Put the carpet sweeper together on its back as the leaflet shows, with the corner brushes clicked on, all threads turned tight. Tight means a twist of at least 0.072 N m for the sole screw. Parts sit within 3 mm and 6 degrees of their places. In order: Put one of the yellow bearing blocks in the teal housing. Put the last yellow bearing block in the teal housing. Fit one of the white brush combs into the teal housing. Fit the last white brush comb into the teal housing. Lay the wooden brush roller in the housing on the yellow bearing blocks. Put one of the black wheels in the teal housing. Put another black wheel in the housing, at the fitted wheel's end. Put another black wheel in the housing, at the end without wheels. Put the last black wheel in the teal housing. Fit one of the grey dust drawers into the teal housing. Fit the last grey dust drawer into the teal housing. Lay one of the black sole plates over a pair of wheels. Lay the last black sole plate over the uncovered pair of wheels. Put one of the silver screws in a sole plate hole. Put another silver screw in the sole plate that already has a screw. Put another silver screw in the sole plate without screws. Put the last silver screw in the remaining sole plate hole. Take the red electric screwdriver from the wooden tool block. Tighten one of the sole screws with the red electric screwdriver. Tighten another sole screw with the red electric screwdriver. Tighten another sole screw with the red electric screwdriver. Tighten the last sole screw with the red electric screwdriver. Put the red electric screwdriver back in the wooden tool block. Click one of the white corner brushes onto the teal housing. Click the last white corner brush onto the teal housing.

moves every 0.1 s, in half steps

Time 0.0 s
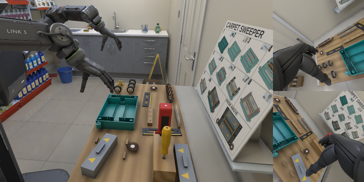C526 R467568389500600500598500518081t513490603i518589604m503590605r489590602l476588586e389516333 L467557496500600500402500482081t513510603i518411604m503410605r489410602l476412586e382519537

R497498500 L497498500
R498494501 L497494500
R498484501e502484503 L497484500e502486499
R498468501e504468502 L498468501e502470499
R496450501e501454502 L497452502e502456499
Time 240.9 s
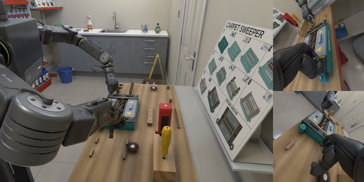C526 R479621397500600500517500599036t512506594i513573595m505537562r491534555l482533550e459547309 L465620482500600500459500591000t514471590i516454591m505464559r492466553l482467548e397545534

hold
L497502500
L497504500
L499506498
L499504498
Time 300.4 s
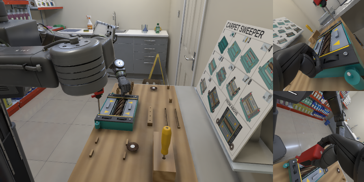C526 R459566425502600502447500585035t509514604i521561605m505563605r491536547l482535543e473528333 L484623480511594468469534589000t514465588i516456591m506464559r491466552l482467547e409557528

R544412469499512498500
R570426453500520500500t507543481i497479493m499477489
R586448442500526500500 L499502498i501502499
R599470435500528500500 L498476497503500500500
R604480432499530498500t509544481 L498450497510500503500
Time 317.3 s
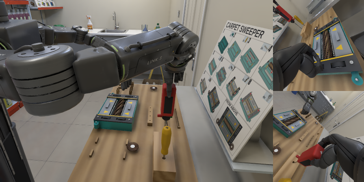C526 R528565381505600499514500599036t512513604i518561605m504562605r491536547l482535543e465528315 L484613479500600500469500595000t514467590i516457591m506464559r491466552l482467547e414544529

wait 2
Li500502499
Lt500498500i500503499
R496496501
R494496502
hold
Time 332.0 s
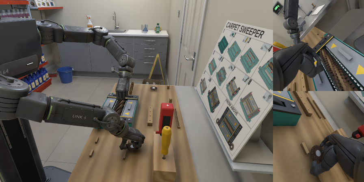C526 R498633387500600500593501538031t513509591i513569592m505537563r492533555l482533550e415556352 L482613449500600500520500598000t514466590i516457592m506464559r491466552l482467547e446545526

Rt500505499i500496499
Ri500495500
Rt500500501i500498499m500500499
Rt500502500i501496499m500500498r500501498l500500499
Rm500500497r500500498l501500498
R496496498t501505498i501495499m500500497r500500497
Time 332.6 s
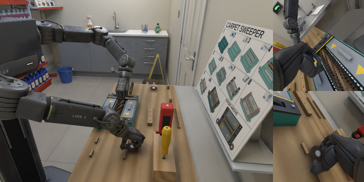C526 R498633387500600499593501538028t513511591i513567591m505537561r492534554l482533548e415556352 L482613449500600500520500598000t514466590i516457592m506464559r491466552l482467547e446545526

R496492498m500500497l501500498
R496486498t500505499m500500497r500500498
R496478501i500493499r500501498l500501498e502482496
R490458503502502499500t499505499i501492499m500500497r500500498e504464485
R480436509502506499500t499506498i501491498r500500498l500501498e500444473
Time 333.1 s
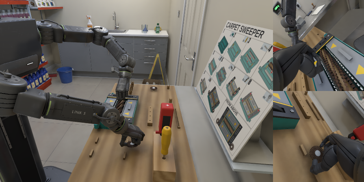C526 R498628388500600500593500537028t514512591i513567592m505537556r492534551l482534546e415553351 L482613449500600500520500598000t514466590i516457592m506464559r491466552l482467547e446545526

R455424527500514500500e497428465
R429426545498524501500t500507498m500500498r500501498l500501498e492430464
R403444561500532503500
R392462569501536502500
R387476575500540500500m500501499r500501498l500501499
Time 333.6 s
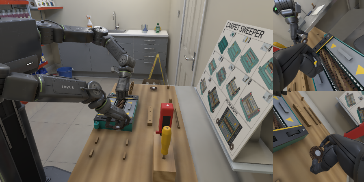C526 R481615399499600500599501517027t514513591i513567592m505537554r492535549l482535544e413541343 L482613449500600500520500598000t514466590i516457592m506464559r491466552l482467547e446545526

R388482577502540499500e506510513
R388490574500540500500e514514527
R393496571500538500500e518520536
R411512558500530500500e517530537
R436522541500520500500e514532537
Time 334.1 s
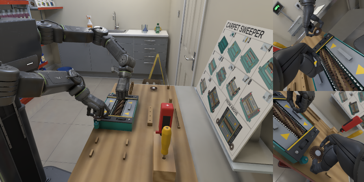C526 R459615415501600500599499490027t514513591i513567592m505538553r492535547l482535543e415544347 L482613449500600500520500598000t514466590i516457592m506464559r491466552l482467547e446545526

R465520523501512502500
hold
hold
R494500499498500501500
hold
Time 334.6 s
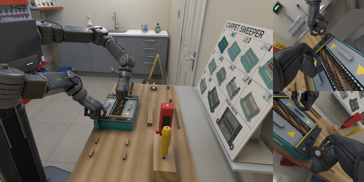C526 R456617417500600500599500486027t514513591i513567592m505538553r492535547l482535543e416547350 L482613449500600500520500598000t514466590i516457592m506464559r491466552l482467547e446545526

hold
R497500500507500500500
R498502497515500497500
R497502495521498495500
R497502495522498497500t498506499m500500499r499501500
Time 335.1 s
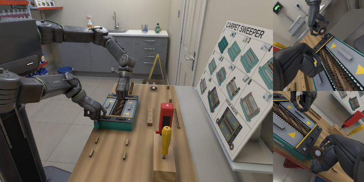C526 R456617417501600508599500487027t514513591i513567592m505538553r492535547l482535543e414549347 L482613449500600500520500598000t514466590i516457592m506464559r491466552l482467547e446545526

R496502498522500497500
R496502498522500497500
R496504498519500496500
R498502497518500497500
R498502497513500498500
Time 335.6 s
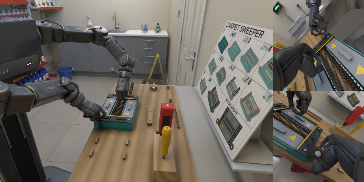C526 R456618417503597523599500487028t512512591i513567592m505538552r491536547l482535543e410552341 L482613449500600500520500598000t514466590i516457592m506464559r491466552l482467547e446545526

hold
hold
Rt501507498
hold
hold
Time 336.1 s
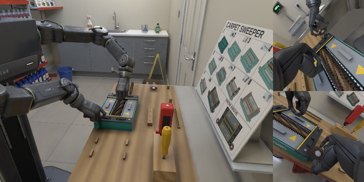C526 R456618417504597525599500487028t513512591i513567592m505538552r491536547l482535543e409553340 L482613449500600500520500598000t514466590i516457592m506464559r491466552l482467547e446545526

hold
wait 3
R500500500
hold
R500508500
R497514500e502506506
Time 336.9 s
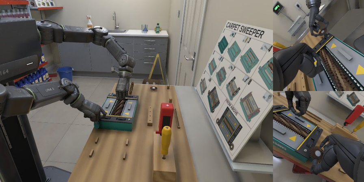C526 R456619417504597525599500487028t513512591i513567592m505538552r491536547l482535543e409554340 L482613449500600500520500598000t514466590i516457592m506464559r491466552l482467547e446545526

R497518500e502506506
R496516498
R496512498
hold
hold
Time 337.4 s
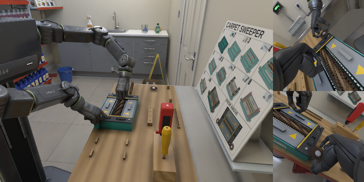C526 R456622417504597525599500487028t513512591i513567591m505538552r491536547l482535543e409555341 L482613449500600500520500598000t514466590i516457592m506464559r491466552l482467547e446545526

R499502498
hold
hold
R499506498
R499510498
R499514498
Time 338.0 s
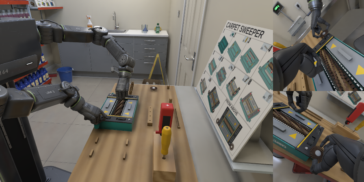C526 R456622417504597525599499487028t514512591i513568591m505538552r491536547l482535543e409555341 L482613449500600500520500598000t514466590i516457592m506464559r491466552l482467547e446545526

R499518498
R499520498
hold
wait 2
R499510498
R497502500
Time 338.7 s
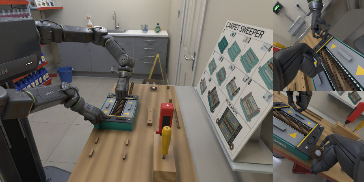C526 R456622417504597525599499487028t514512590i514568590m505538552r491536547l482535543e409555341 L482613449500600500520500598000t514466590i516457592m506464559r491466552l482467547e446545526

R497496500
R497492500
R497492500
hold
R497494500
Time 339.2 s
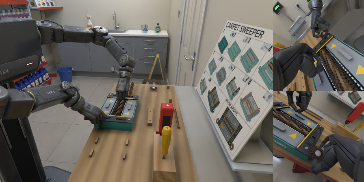C526 R456622417504597525599500487028t513512591i513567592m505538552r491536547l482535543e409555340 L482613449500600500520500598000t514466590i516457592m506464559r491466552l482467547e446545526

hold
hold
R497498500t500505498i501493498 L509502516500486500500t500499500
R497500500t500502500i500498500 L520504535500472500500t500505503i499495502m500499501r500500501l500500501
Rt500499500i500501500 L537508562500452500500t499517506i497480505m500500502r500500502
Rt499498500i500502500 L548510581500436500500t499525506i497471505
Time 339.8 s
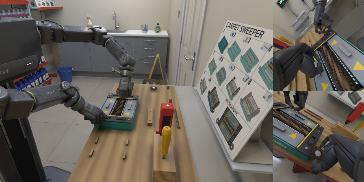C526 R456622417504597525599500487028t513512592i513567592m505538552r491536547l482535543e409555341 L486613454500600500506500600002t514472593i515451594m506463560r491466553l482467548e443545530

Rt500497500i500503500 L558512596500426500500t499523503i498475502m500500502r500500502l500500501
R499496498t500495503i500505504m500499503r500499502l500499502 L562512601502420499500t499515500m500500502l500500501
R498472497497500500500t500495504i500505504m500499506r500498503e507476500 L564514604502418499500r500500502l500500501
R498446497493500500500m500499507r501497504l501498505e514456502 L564514604500418497500
R497434502478500503500m500500506r500499505l500499502e528440522 L564512604500418497500t500501500l501500501e484488519
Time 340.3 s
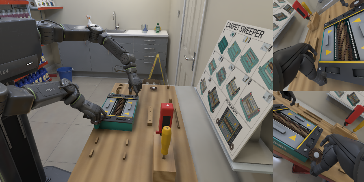C526 R456618417504597524599499487037t513506595i513574596m505536558r491534550l482534545e410552340 L500617477499600500448500586038t513495596i513426596m506464562r491466555l481467549e435543538

R497442507465500505500m500500504l501498503e543428550 L564512604500418497500
R497462507462500505500r500501503l501499502e545426564 L565512606502418499500
R498482504468500503500m500500502r500500502l501499502e535442556 L565512606502418499500l500501501
R498494501480500502500 L565512606502416499500
R498498497r500500501l500500501 L566512603502416499500
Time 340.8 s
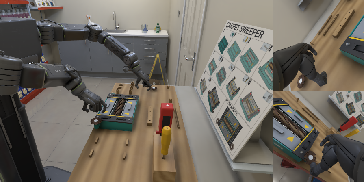C526 R456610417501600501599499487037t513505596i513574596m505536562r492534555l482532549e417539350 L515620500499600499408500539038t513495596i513426596m506464562r491466556l482467550e434542540

L564512601502416499500
L564512601503418498500
L561510597503422498500
L555510588503430498500
L543506568503446498500
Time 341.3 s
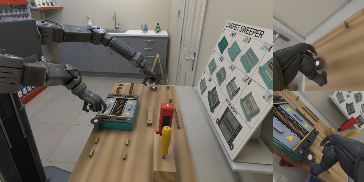C526 R456610417501600500599499487037t513505596i513574596m505536563r492534555l482532550e417538351 L529623522499600499402499479038t513495596i513426596m506464562r491466556l482468550e440545533

L528504546503462498500
L515500524502478499500
L504498509502490499500
hold
hold
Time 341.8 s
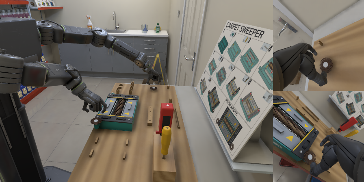C526 R456610417500600500599499487037t513505596i513574596m505536563r492534555l482532550e417538351 L533624529500600500407500462038t513495596i513426596m506464562r491466556l482468550e443548529

L498498497
L498500497
L497510495
L498524494
L497534495
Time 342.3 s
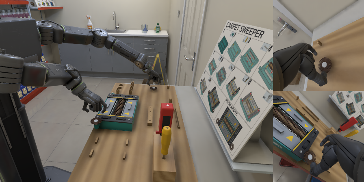C526 R456610417500600500599499487037t513505596i513574596m505536563r492534555l482532550e417538351 L533626528500600500407500463038t513495596i513426596m506464562r491466556l482468550e444549528

L496538498
L498530497502500499500
L496522498
L496510498
hold
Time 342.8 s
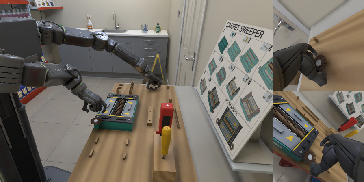C526 R456610417500600500599499487037t513505596i513574596m505536563r492534555l482532550e417538351 L534633528500600500407500463038t513495596i513426596m506464562r491466556l482468550e445553525

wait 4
L496496498
hold
L496494498
hold
L496496498
hold
Lt500497497i500503497
Lt500495495i500505495
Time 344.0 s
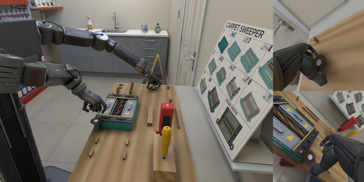C526 R456610417500600500599500487037t513505596i513574596m505536563r492534555l482532550e417538351 L533633528500600500407501462037t513495595i513427596m506464562r491466556l482468550e445552525

hold
Lt500495498i500504498
Lt500495499i500504499
Li501505500
Lt500499500i500502499r500500499
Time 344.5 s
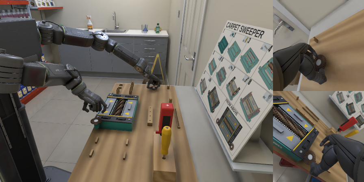C526 R456610417500600500599499487037t513505596i513574596m505536563r492534555l482532550e417538351 L533633528500600500407501462028t513489591i513433592m506464562r491466556l482468550e445552525

Lt500498500i500504499m500500498r500500498l501499498
Lt500497500i500505499m500500497r500500497
L496494498t501495499i501506499l501500498
L496490498m500500497r500500498l500500498
L496486498r500500498l500500498e504490499
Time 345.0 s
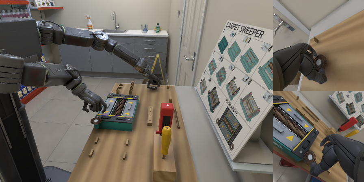C526 R456610417500600500599500487037t513505596i513574596m505536563r492534555l482532550e417538351 L533632528500600500407500462028t514489591i513433591m506464559r491466553l482467548e445552525

L496478498t500495499i501507499m500500498r500500498l500500498
L491456494500502500500t500494499m500500498r500500498l500500498
L479436488500504500500t499493498i501508498m500500497r500500498
L453424475500510500500
L422428459500516500500i501509498m500500498r500499498l501499498
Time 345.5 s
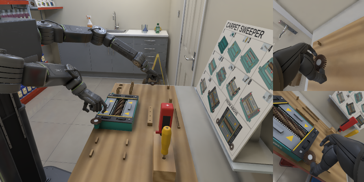C526 R456610417500600500599500487037t513505596i513574596m505536563r492534555l482532550e417538351 L529621525501600501406501466028t513488591i513432592m506464555r492466550l482467545e441545532

L397446445500522500500
L384466437498526501500
L379480433498528501500m500499499r500499498l500499499
L378488432500528503500
L377492430500528503500
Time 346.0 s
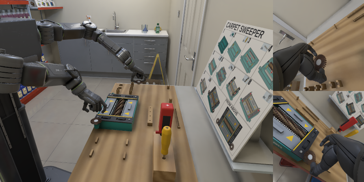C526 R456610417500600500599500487037t513505596i513574596m505536563r492534555l482532550e417538351 L504615512501600501401501485028t513488591i513432592m506463554r492465547l482465543e425540547

L378492432500528503500
L375490431497528502500
L377492433500528503500
L379496433500526503500
L384504437500526503500
